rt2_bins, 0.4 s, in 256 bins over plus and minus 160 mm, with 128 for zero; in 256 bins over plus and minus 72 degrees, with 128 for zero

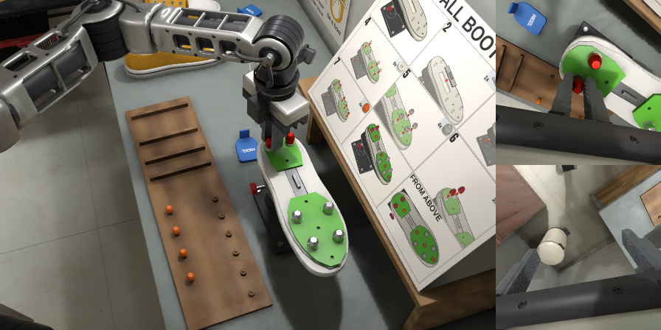R 321 -98 355, 0 0 -100, 0 100 0, 110. L 467 420 182, 0 0 -100, 68 -74 0, 16. Base. Camera 474 -176 873, -5 61 -79, 100 9 0

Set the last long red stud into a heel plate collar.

0 128 128 128 128 128 128 0 128 127 127 128 127 111 255 128 128 128
